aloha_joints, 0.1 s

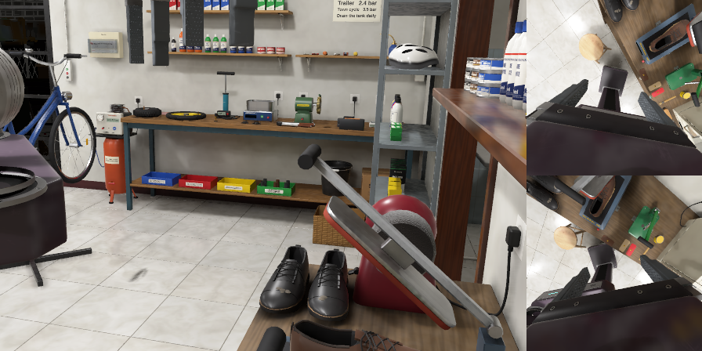R joints 17 -5 95 0 90 -17, 309 -264 601, 0 0 -100, 0 -100 0, 110. L joints -26 5 91 0 85 26, 340 53 571, 0 0 -100, 0 -100 0, 110. Torso joints 924. Camera 51 -794 584, 51 83 -23, 85 -52 2
[-0.447, 0.079, 1.586, 0.000, 1.476, 0.447, 1.00, 0.296, -0.085, 1.655, 0.000, 1.573, -0.296, 1.00, 0.924]

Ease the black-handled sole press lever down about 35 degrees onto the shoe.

[-0.418, 0.120, 1.562, 0.051, 1.450, 0.447, 0.70, 0.295, -0.084, 1.652, 0.000, 1.574, -0.295, 1.00, 0.924]
